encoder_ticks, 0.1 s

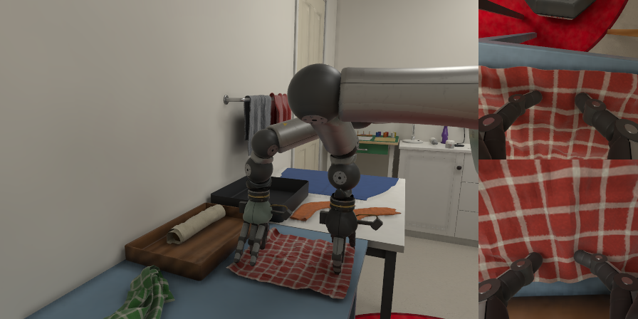R joints 88 -16 -121 35 -69 23 54, 626 51 20, 0 0 -100, -3 100 0, 35, tips 0 -27 145, 23 103 129, 0 26 146, -23 101 131. L joints 95 15 -115 113 -66 -5 98, 405 39 22, 0 -1 -100, -4 100 -1, 37, tips 0 28 145, 23 -103 129, 0 -26 146, -23 -100 132. Torso joints 697. Camera 283 869 448, 43 -88 -19, -90 -44 0
3045,1860,666,2444,1259,2313,2666,35,0,-27,145,23,103,129,0,26,146,-23,101,131,3126,2215,736,3332,1300,1990,3166,37,0,28,145,23,-103,129,0,-26,146,-23,-100,132,697

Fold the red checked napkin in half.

3040,1859,662,2439,1262,2313,2664,36,0,-28,145,23,103,129,0,26,146,-23,103,129,3122,2215,734,3328,1303,1986,3163,36,0,28,145,23,-103,129,0,-26,146,-23,-103,129,697
